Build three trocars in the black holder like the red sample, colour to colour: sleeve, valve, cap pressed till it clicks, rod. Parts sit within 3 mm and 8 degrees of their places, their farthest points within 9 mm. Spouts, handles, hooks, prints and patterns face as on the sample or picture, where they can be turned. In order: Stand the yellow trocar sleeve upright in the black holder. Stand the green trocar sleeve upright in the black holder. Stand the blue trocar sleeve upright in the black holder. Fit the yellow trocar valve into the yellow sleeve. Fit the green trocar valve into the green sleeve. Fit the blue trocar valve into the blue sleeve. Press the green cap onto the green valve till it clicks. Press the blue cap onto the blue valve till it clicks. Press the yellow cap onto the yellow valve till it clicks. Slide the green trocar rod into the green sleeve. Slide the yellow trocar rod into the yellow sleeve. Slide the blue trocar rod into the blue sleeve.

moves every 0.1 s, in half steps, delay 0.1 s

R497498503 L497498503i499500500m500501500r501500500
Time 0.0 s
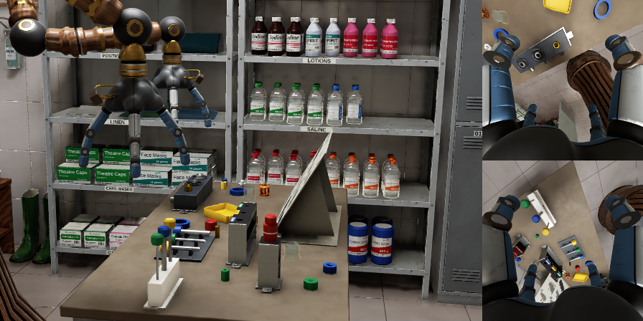C512 R443582617500600500484500599196t500390679i609500679m500609679r391500679e356453605 L447586775500600500516500401195t500610679i610500679m500390679r390500679e344522756

Rt500506500i494500500m500494500r506500500 L505492503502502496500t500494500i494500500m500506500r506500500
Rt500512500i489500500m500489500r511500500 L521484506505504491500t500488500i488500500m500512500r512500500
Rt500511500i489500500m500489500r511500500 L540472508510506484500t500489500i488500500m500512500r512500500
Rt500508500i489500500m500489500r511500500 L557460513515508477500t500492500i489500500m500511500r511500500
Rt500505500i489500500m500489500r511500500 L576454518520510471500t500494500i489500500m500511500r511500500
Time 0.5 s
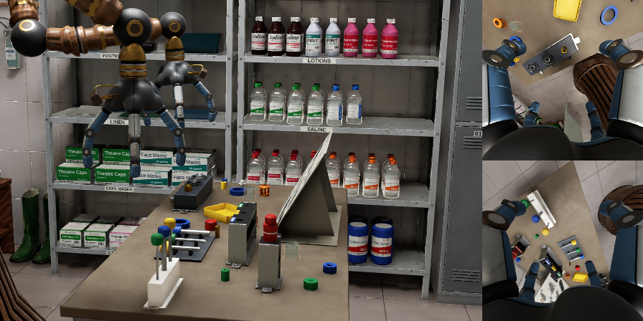C512 R443582617500600500484500599176t500402679i598500679m500598679r402500679e356453605 L454582777509599506513505401175t500598679i597500679m500403679r403500679e345522756

Rt500505500i489500500m500489500r511500500 L592458521524514463500t500495500i489500500m500511500r511500500
Rt500506500i489500500m500489500r511500500 L603468522525518459500t500494500i489500500m500511500r511500500
Rt500507500i489500500m500489500r511500500 L608478525526520456500t500493500i489500500m500511500r511500500e508526532
Rt500508500i489500500m500489500r511500500 L610490527527522454500t500492500i489500500m500511500r511500500e504532540
Rt500508500i489500500m500489500r511500500 L608498528528526452500t500491500i489500500m500511500r511500500e505540553
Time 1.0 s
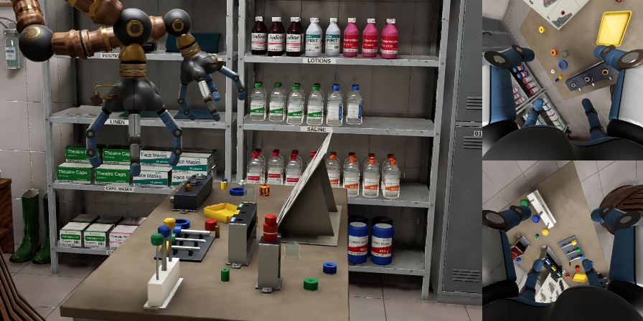C512 R443582617500600500484500599152t500411679i582500679m500582679r418500679e356453605 L480573782540589522504523403151t500589679i582500679m500418679r418500679e348526762

Rt500509500i489500500m500489500r511500500 L608502528525530449500t500491500i488500500m500512500r512500500e502546563
Rt500509500i489500500m500489500r511500500 L608502531523532445500t500491500i488500500m500512500r512500500e506546570
Rt500509500i488500500m500488500r512500500 L603502535521536447500t500491500i488500500m500512500r512500500e514544577
Rt500509500i488500500m500488500r512500500 L598502534519540448500t500491500i488500500m500512500r512500500e520538582
Rt500510500i488500500m500488500r512500500 L581502532517538455500t500489500i488500500m500512500r512500500e525528575
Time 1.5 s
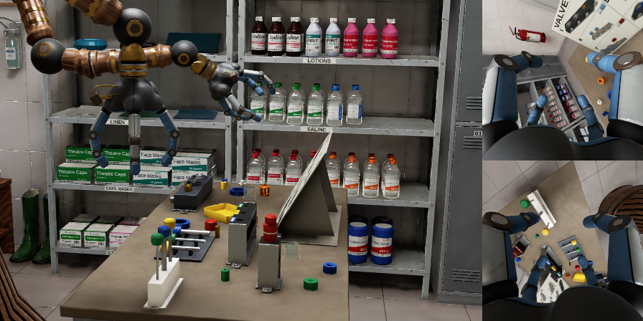C512 R443582617500600500484500599118t500426679i564500679m500564679r436500679e356453605 L516572791583551521493548413116t500573679i562500679m500438679r438500679e352537779

Rt500511500i487500500m500487500r513500500 L555498530513530466500t500488500i488500500m500512500r512500500e523518563
Rt500512500i487500500m500487500r513500500 L540492527511524476500t500488500i487500500m500513500r513500500e525514562
Rt500513500i487500500m500487500r513500500 L534492526512522480500t500487500i487500500m500513500r513500500e530512568
Rt500513499i487500499m500487499r513500499 L532492526513520484500t500487500i487500500m500513500r513500500e530510571
Rt500513499i487500499m500487499r513500499 L523496525512518490500t500487500i487500500m500513500r513500500e530508571
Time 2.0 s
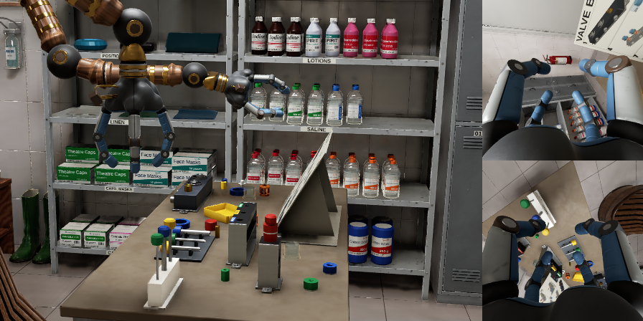C512 R443582617500600500484500599080t500445679i544500679m500544679r456500679e356453605 L531570797596526504487562423078t500554679i544500679m500456679r456500679e358542797

Rt500513500i494500500m500494500r506500500 L519496523513518494500t500487500i494500500m500506500r506500500e529506570
Rt500512500i495500500m500495500r505500500 L517498524515518496500t500487499i494500499m500506499r506500499
Rt500512500i496500500m500496500r504500500 L512498524515516496500t500498499i496500499m500504499r504500499
Rt500503499i492500498m500492498r508500498 L508496522515516496500t500494497i486500495m500514495r514500495
Rt500502500i498500500m500498500r502500500 L505498522516516497500t500496500i499500500m500501500r501500500
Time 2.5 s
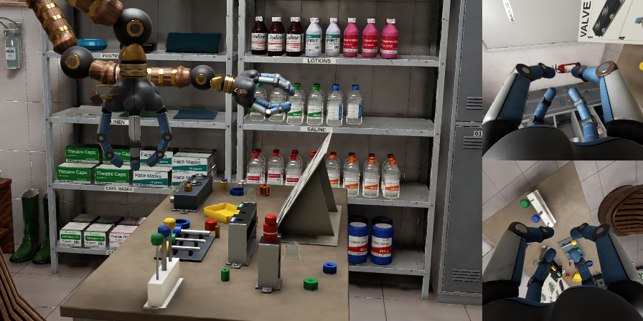C512 R443582617500600500484500599049t500465679i533500679m500533679r467500679e356453604 L537569802597521493479573435051t500538678i532500679m500468679r468500679e364544815

Rt500502499i498500499m500498499r502500499 L502500524517516499500t500497501
Rt500510497i489500495m500489495r511500495 L499500524517518499500t500498501
Rt500502501i501500501m500501501r499500501 L495500525516518497500t500498499i497500499m500503499r503500499
Rt500501500i498500500m500498500r502500500 L490502526517516499500t500500501i501500500m500499500r499500500
Rt500497502i507500503m500507503r493500503 L487502526516516500500t500499501
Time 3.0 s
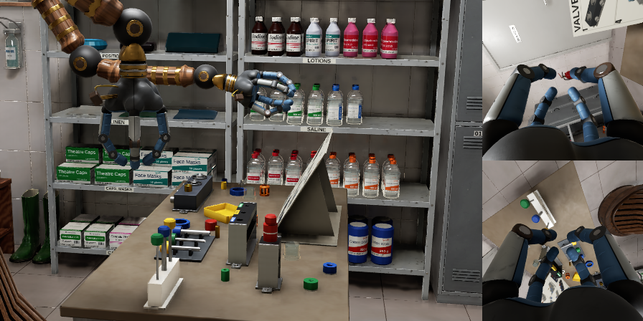C512 R443582617500600500484500599036t500471677i525500676m500525676r475500676e356453604 L538570807596521483473582450044t500533678i531500678m500469678r469500678e367544833

L486500527515518503500m500497501r497500501
L480504529516520507500
L475502533516522510500
L474502534516522513500
L464498538519528523500
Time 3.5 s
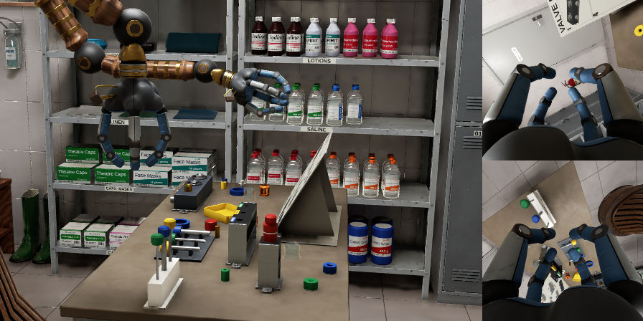C512 R443582617500600500484500599045t500467679i532500679m500532679r468500679e356453604 L533572814591529472462587469045t500532679i532500678m500468679r468500679e366542852

L447496543523536535500e520462584
L433492547527540543500e526452585
L422490550531538547500e534446576
L414490552535536549500
L405492554539536551500
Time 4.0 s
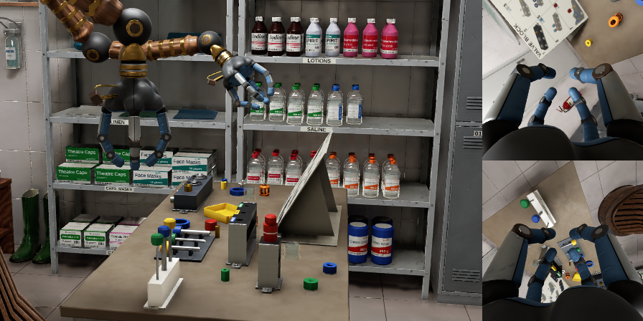C512 R443582617500600500484500599045t500467679i532500679m500532679r468500679e356453604 L515573827561567459429570509045t500532679i532500678m500468679r468500679e368534873

L399490557545534551500
L398490558549530550500e548430546
L401492555548526546500e545436536
L413492548542520538500e539448522
L429492537535516531500e533460509
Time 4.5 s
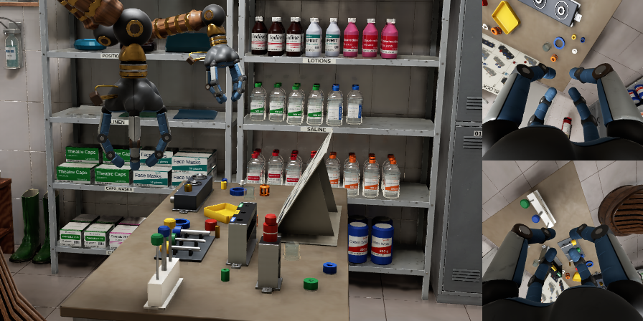C512 R443582617500600500484500599045t500467679i532500679m500532679r468500679e356453604 L486573842516597483417523551045t500532679i532500678m500468679r468500679e376520887

L450492528526512523500
L470492517515506516500
L486494509509502508500
hold
hold
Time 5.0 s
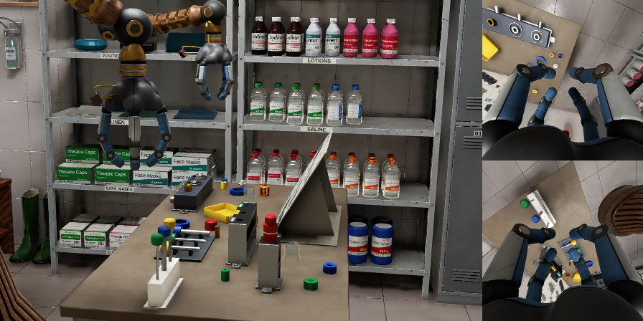C512 R443582617500600500484500599045t500467679i532500679m500532679r468500679e356453604 L476572848501600500419501559045t500532679i532500678m500468679r468500679e379515889

hold
hold
hold
R495494504 L497496503
L495496504
hold
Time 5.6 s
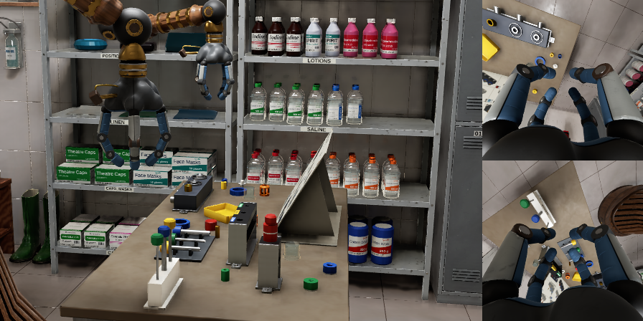C512 R443581617500600500484500599045t500467679i532500679m500532679r468500679e356453604 L476572848501600500419501559045t500532679i532500678m500468679r468500679e380514889

hold
Rt500497500i498500500m500498500r502500500
Rt500490499m500494500
Rt500480505m500488495
Rt500480504m500488494
Rt500480503m500488494
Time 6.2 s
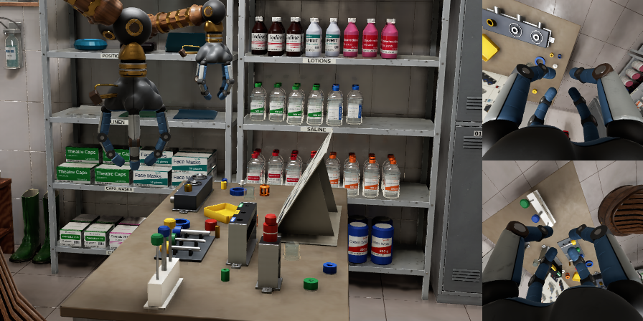C512 R443581617500600500484500599050t500457680i530500679m500526678r470500679e356453604 L476572848501600500419501559045t500532679i532500678m500468679r468500679e379514889

Rt500483500m500489493
Rt500483500m500489493
Rt500483499m500489493
Rt500484498m500490492
Rt500486497m500490492
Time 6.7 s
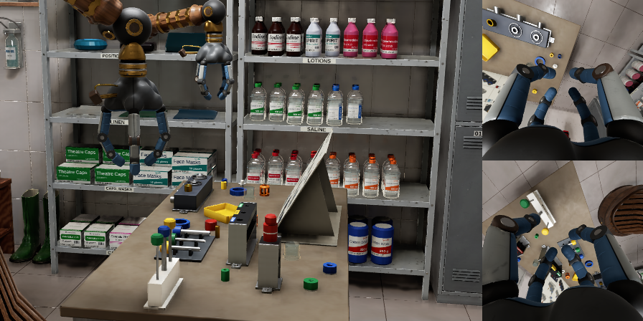C512 R443581617500600500484500599062t500427683i530500679m500509667r470500679e356453604 L476572848501600500419501559045t500532679i532500678m500468679r468500679e379514889

Rt500488497m500490492
Rt500492498m500491491
Rm500491491
Rm500491491
Rm500492491 B502496498
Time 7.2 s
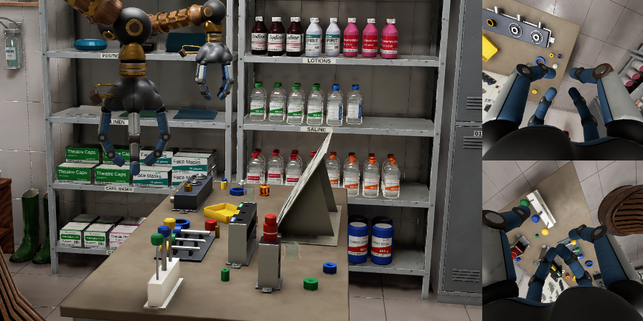C512 R443581617500600500484500599066t500410679i530500679m500495655r470500679e356453604 L476572848501600500419501559045t500532679i532500678m500468679r468500679e379514889

Rm500492490 B505490495
Rm500493490 B508482491
Rm500493490 B511475488
Rm500494490 B515468485
R498502494m500494490 L501498494500500500500 B517462481
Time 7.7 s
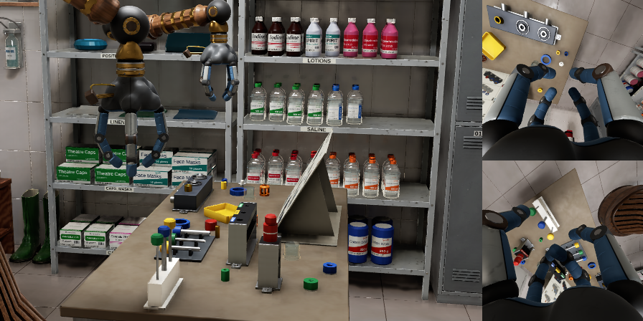C512 R443581608500600500486500599053t500409679i530500679m500482639r470500679e356453596 L482572838501600500421501561045t500532679i532500678m500468679r468500679e387514880

Rm500494489 B519457479
Rm500495489 B521453477
Rm500496491 B522450475
Rm500498493 B523448474
Rm500500494 B524446474
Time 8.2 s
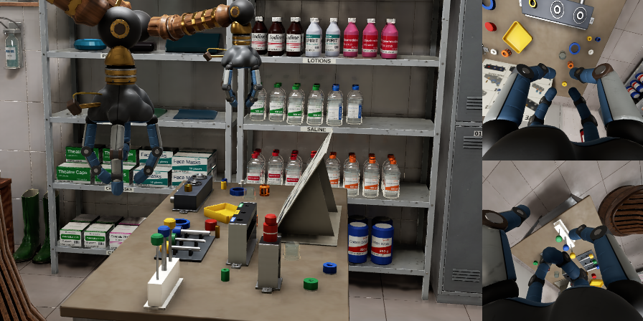C512 R443581573500600500495500600045t500409679i530500679m500474624r470500679e355453570 L502572798501600499426501567045t500532679i532500678m500468679r468500679e410514850

B524446473
Rm500501496 L497498503 B523446473
Rm500501496 B522448475
Rm500501496 B521451476
B520456478
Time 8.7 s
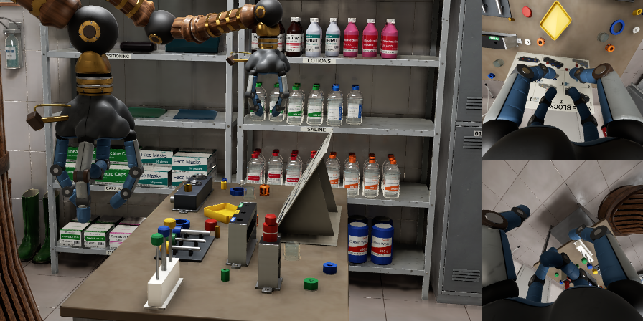C512 R439581531500600500505500600045t500409679i530500679m500474616r470500679e352453537 L521572750501600500433501574045t500532679i532500678m500468679r468500679e435514810

Rm500500499 B518460480
B516466483
B513472486
B510478489
B507485492
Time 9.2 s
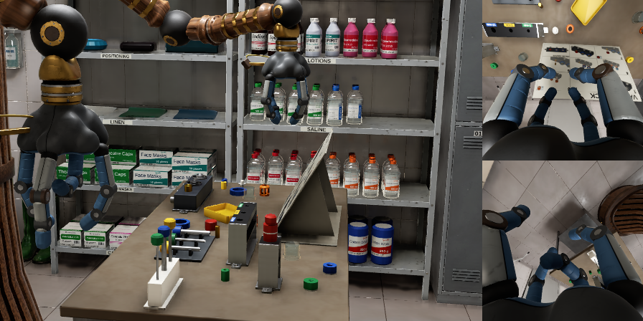C512 R434581504500600500511500599046t500409679i530500679m500474613r470500679e347452514 L530572716501600500438501579045t500532679i532500678m500468679r468500679e450514781

B503493496
hold
hold
hold
hold
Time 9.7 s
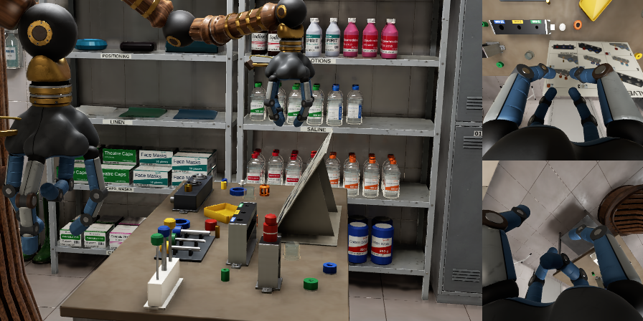C512 R432581497500600500513500599046t500409679i530500679m500474613r470500679e346452510 L532572708501600499440501580045t500532679i532500678m500468679r468500679e452514776

hold
hold
hold
hold
hold
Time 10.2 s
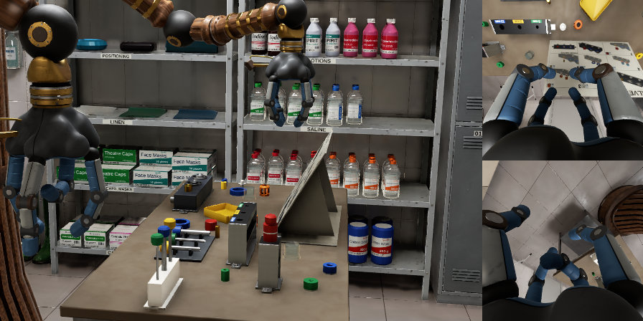C512 R433582496500600500514500599046t500409679i530500679m500474613r470500679e346453510 L533572707501600500440501580045t500532679i532500678m500468679r468500679e453514775

hold
hold
hold
R498498501e506506501 Le506502495
Re504508499 L498496501e507506496
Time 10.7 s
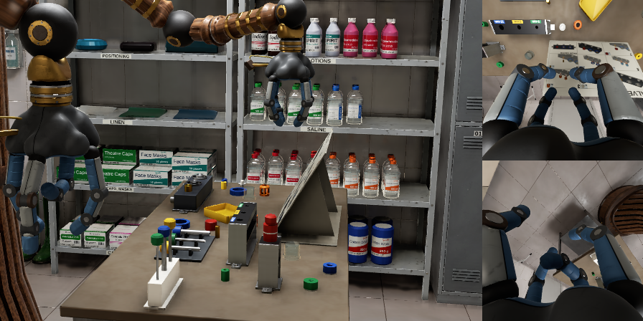C512 R433581497500600500513500599046t500409679i530500679m500474613r470500679e346453510 L533572708501600499440501580045t500532679i532500678m500468679r468500679e452514775

Re504508499 Le509508498
Re504508499 Le509508498
Re503510500 Le510510497
Re502512499 Le510512497
Re502514499 Le510514497
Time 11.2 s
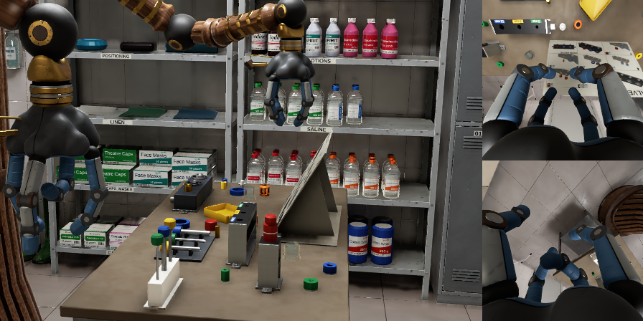C512 R433581497500600500513500599046t500409679i530500679m500474613r470500679e345454510 L533572707501600499440501580045t500532679i532500678m500468679r468500679e454517776

R498496501e502514499 Le510514497
Re500514500 Le513516497
Re500516500 Le513518497
Re500516500 Le513520497
Re501516502 Le513520497
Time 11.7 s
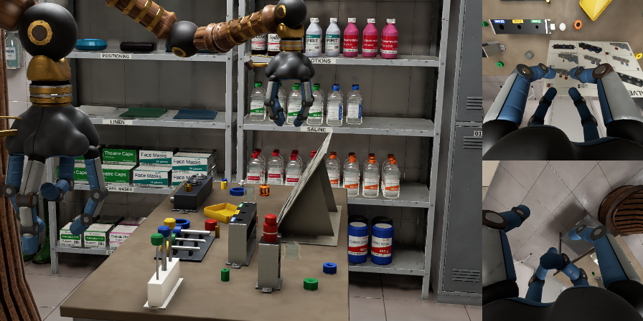C512 R433581497500600500514500599046t500409679i530500679m500474613r470500679e343457510 L533572707501600499440501580045t500532679i532500678m500468679r468500679e456523776

Re501518502 Le515520496
Re501518502 Le515520496
Re500518503 Le515520496
Re500520503 L497498503e515520496
Re500520503 Le515520496
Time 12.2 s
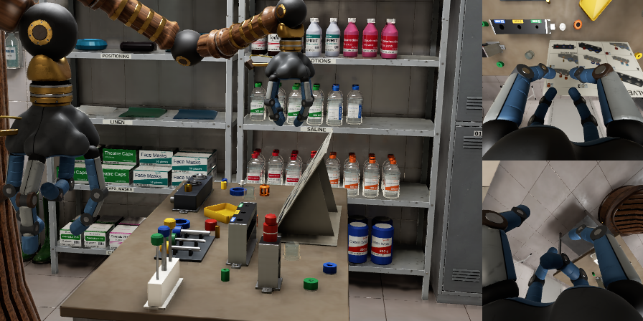C512 R433581497500600500513500599046t500409679i530500679m500474613r470500679e341461511 L533572707501600499440501580045t500532679i532500678m500468679r468500679e458529777

Re501520502 Le515520496
Re501520502 Le516520495
Re500520503 Le516520495
Re500522503 Le515520493
Re503520503 Le513518494
